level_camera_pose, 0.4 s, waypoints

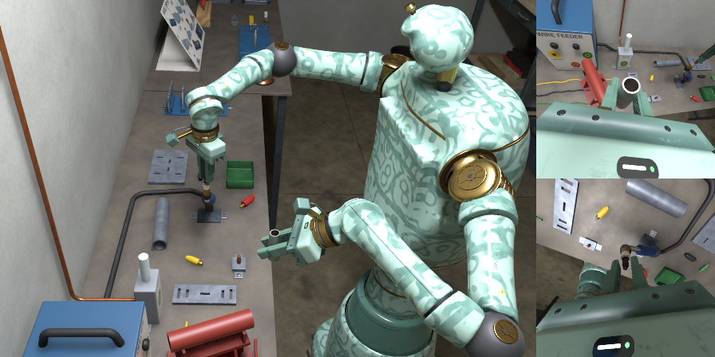R -117 838 1067, 0 100 0, -65 0 76, 19. L 37 756 734, -80 57 19, 23 0 97, 24. Base. Camera 1067, 3 62 78, 100 -5 0
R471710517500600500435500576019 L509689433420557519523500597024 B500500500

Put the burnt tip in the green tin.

R471709517500600500401500512000 L509689433420557519523500597014
